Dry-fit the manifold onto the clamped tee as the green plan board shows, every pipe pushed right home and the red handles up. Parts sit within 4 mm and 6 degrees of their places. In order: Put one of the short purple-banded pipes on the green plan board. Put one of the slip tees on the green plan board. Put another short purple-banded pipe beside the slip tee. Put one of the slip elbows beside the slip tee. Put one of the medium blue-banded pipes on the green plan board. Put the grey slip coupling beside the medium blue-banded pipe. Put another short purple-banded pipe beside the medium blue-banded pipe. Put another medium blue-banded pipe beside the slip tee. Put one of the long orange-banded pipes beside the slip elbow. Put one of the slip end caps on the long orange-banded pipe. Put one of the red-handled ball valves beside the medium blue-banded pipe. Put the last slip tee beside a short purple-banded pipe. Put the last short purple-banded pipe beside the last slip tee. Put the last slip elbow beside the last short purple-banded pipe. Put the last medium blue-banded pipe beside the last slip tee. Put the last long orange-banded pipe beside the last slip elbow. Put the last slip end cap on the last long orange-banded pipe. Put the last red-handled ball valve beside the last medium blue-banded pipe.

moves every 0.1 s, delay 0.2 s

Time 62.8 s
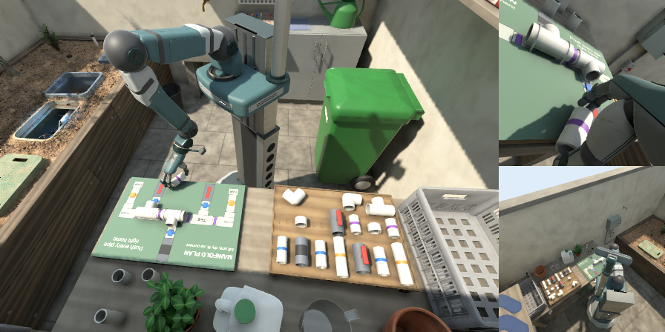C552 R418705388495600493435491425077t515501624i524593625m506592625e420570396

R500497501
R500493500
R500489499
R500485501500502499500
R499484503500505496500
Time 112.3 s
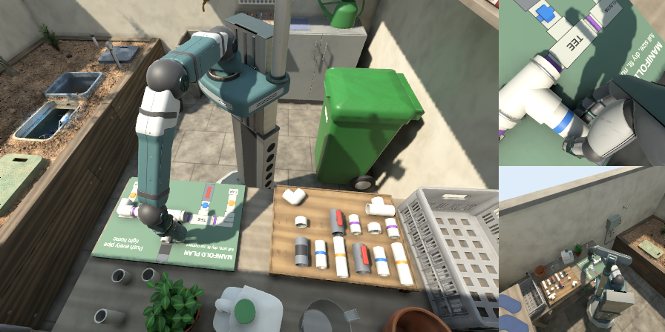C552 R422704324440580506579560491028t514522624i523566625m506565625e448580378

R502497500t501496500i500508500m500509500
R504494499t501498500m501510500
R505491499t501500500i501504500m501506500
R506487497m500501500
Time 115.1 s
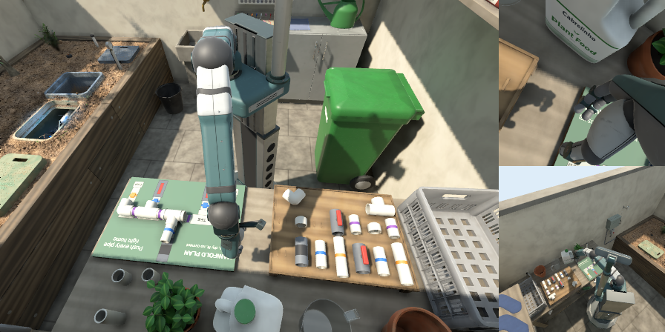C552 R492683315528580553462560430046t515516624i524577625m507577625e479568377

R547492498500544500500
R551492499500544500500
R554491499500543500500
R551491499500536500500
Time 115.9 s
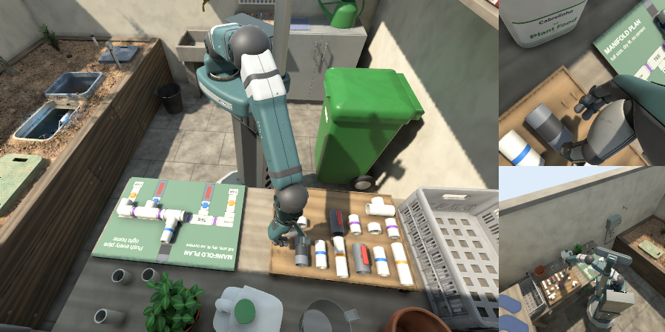C552 R533677312560580498420560503046t515516624i524577625m507577625e499564383

hold
R500500500
hold
R500503500
R499514496
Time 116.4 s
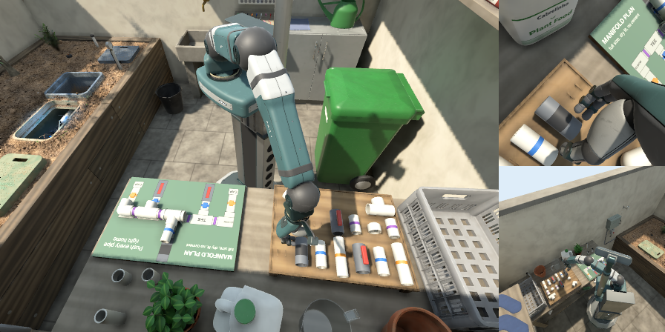C552 R537676311560580493421560510046t515516624i524577625m507577625e503566383

R499526492
R499530492
R500527494
R501520497
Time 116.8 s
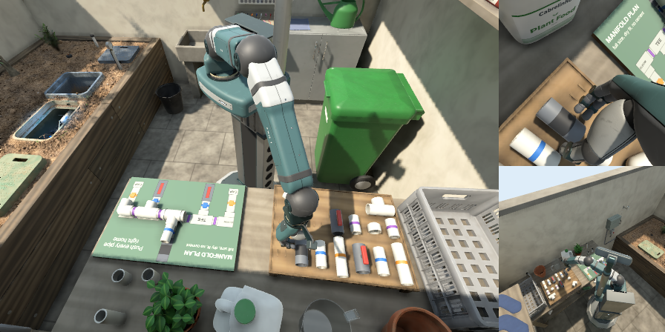C552 R537681310560580493421560510046t515516624i524577625m507577625e503571382

R502515499
R503510500
R503507500
R502505500
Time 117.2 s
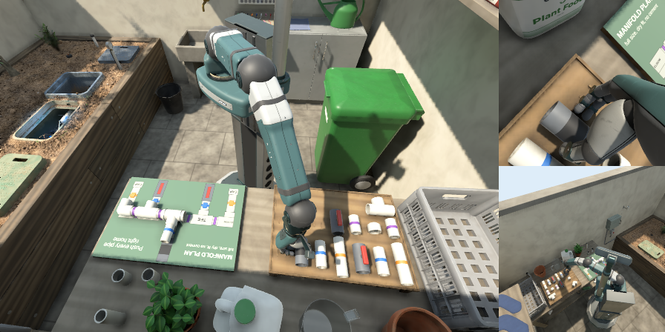C552 R538690308560580493421560510046t515516624i524577625m507577625e504580380

R501503500
R500502500m500501500
hold
Ri499501500
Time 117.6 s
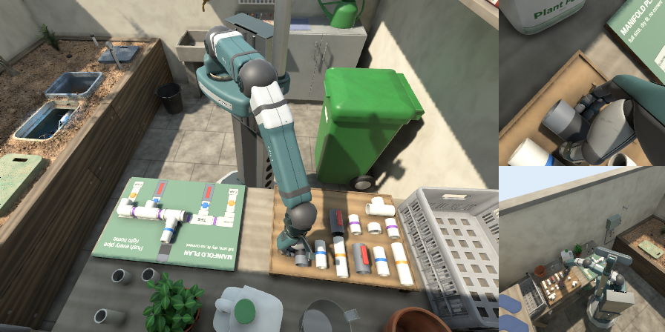C552 R539693308560580493421560510045t515516624i524577625m506576625e504582380

Rm500502500
Rt500505500i500496500m500496500
hold
Rt500505500i500496500
Rt500504500i500496500m500496500
Rt500499500i500496500m500501500
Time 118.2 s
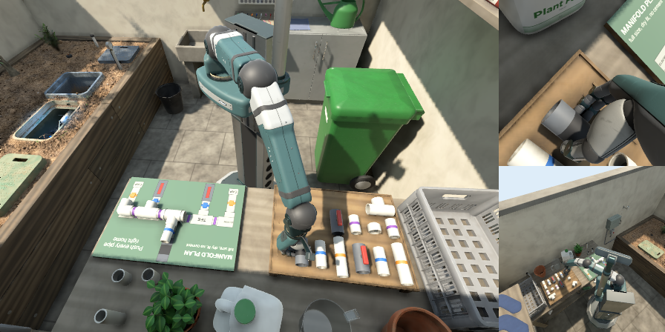C552 R539693308560580493421560510039t515520624i524574625m506573625e504582380

Rt500501500i500499500m500499500
Rt500507499i500498500m500497500
Rt501514497i499496499m500495498
Rt501515497i499494499m500493498
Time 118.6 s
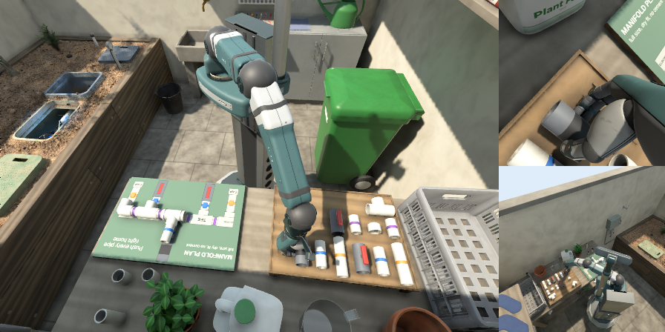C552 R538693308560580493421560510038t515520624i524572625m506573625e504582380

Rt501514497i499492498m500492497
Rm500491498
hold
Ri499493499
R501498500
R500490500
R497480500499498500500
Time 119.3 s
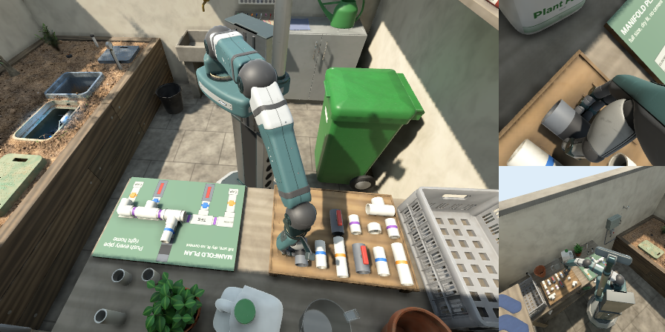C552 R538693308560580493421560510035t515522624i524572625m507572625e504582380

R485471500500492500500
R471467499500485500500
R454473498500474500500
R444483498500465500500
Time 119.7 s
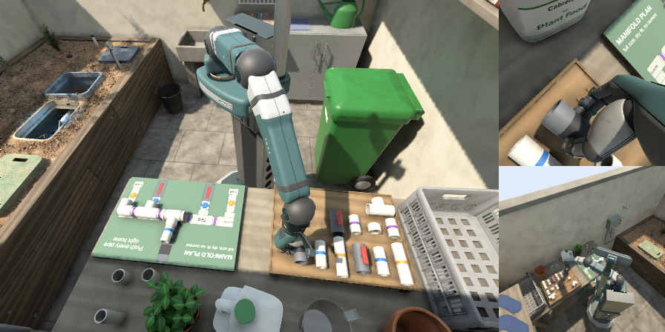C552 R535684308560580497420560503034t515522624i524572625m507572625e502576380

R442492497500460500500
R445497496500458500500
R450499497501458500500
R453499498500458500500
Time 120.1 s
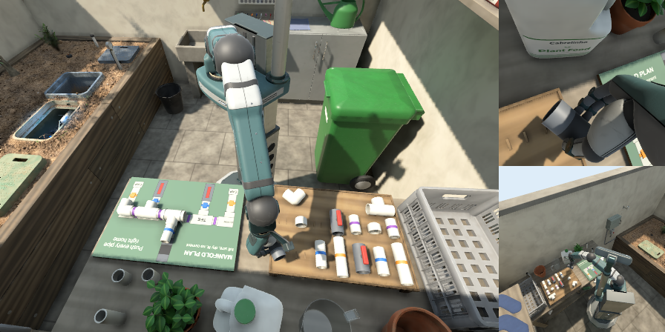C552 R512678307554580526428560464034t515522624i524572625m507572625e490567379

R454500498500457500500
R456499499500457500500
R458499499500458500500
R459500500500458500500
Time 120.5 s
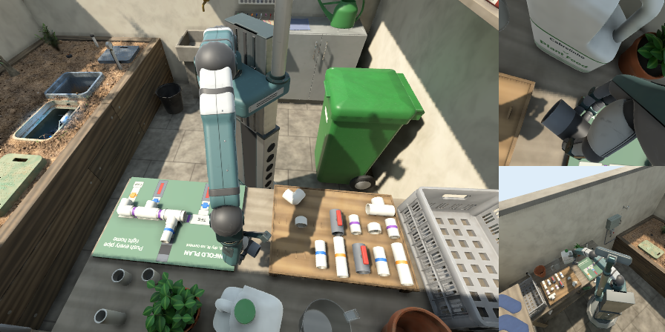C552 R491678307529580553461560430034t515522624i524572625m507572625e480570377

R459499500500458500500
R458499501500458500500
R458499502500457500500
R457499502500457500500
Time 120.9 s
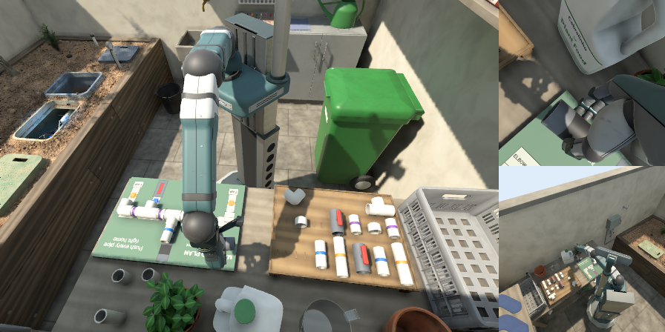C552 R473677307494580560508560420034t515522624i524572625m507572625e472573376

R455499502500458500500
R453500503500458500500
R449500504500458500500
R446501504500458500500
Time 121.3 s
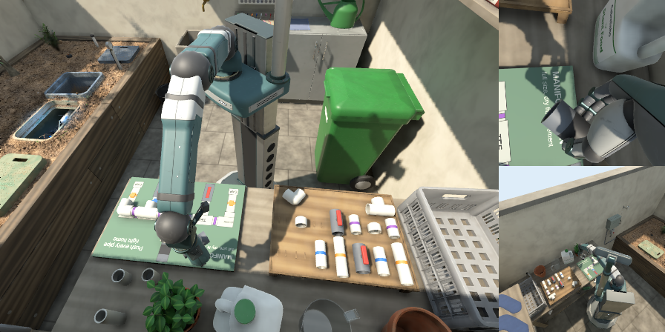C552 R453677307461580545552560439034t515522624i524572625m507572625e465574376

R444507504500461500500
R447515503500466500500
R459524502500476500500
R475529501500486500500
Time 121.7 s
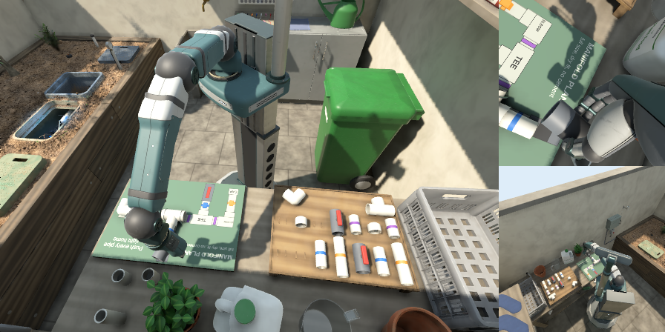C552 R430679308442580517577560477034t515522624i524572625m507572625e455575377

R489526501500494500500
R497519500
R500510500
hold
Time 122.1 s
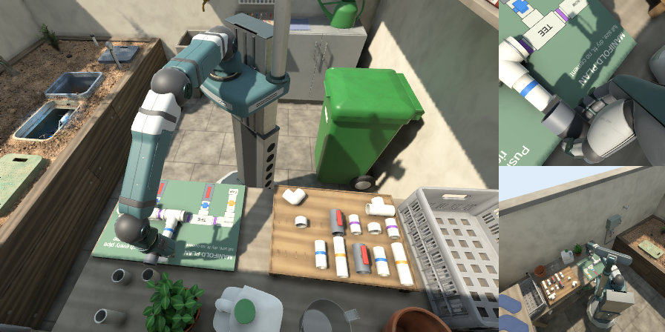C552 R420690308440580506579560492034t515522624i524572625m507572625e449585377

R500500500
hold
R500501500
R500506501500501500500
R500512501500502500500
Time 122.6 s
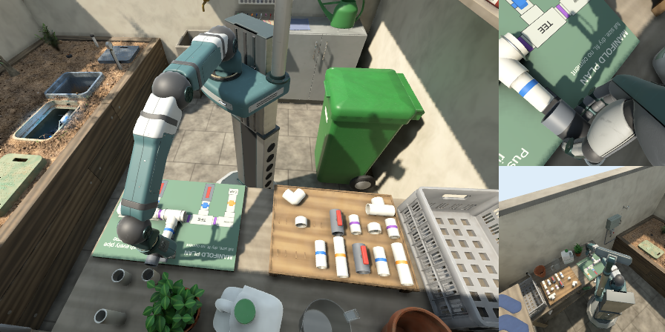C552 R420692308440580506579560492034t515522624i524572625m507572625e449587376

R499515501
R500517501
R500515500
R500514500
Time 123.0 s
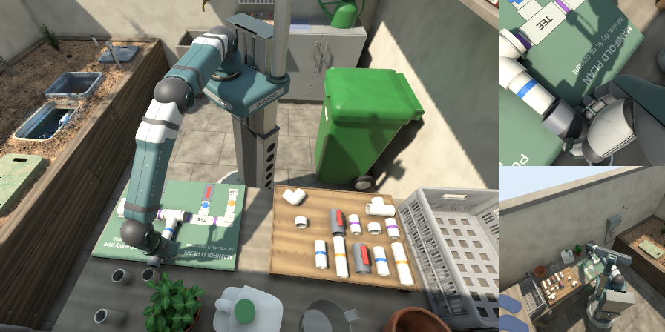C552 R420697308440580507579560490034t515522624i524572625m507572625e449591376

R500510500
R500507501
R500503500
R500502501
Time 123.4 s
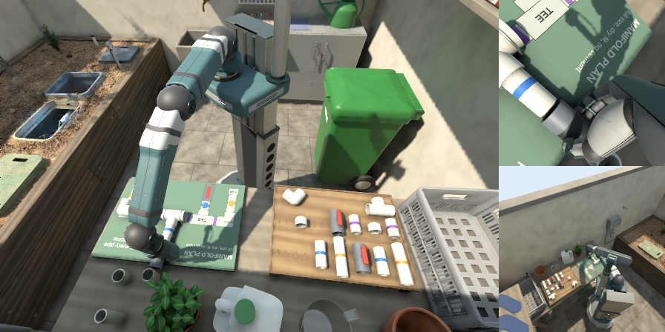C552 R420702308440580507579560490034t515522624i524572625m507572625e449597376

R500501503
R500500504
R501500504
R501500505t502513497m499492497
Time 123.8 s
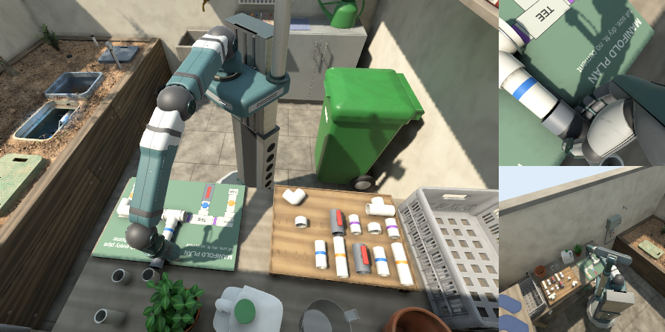C552 R420703309440580507579560490034t515522624i524572625m507572625e449597376

R501500505
R500500506
R500499504
R500499502
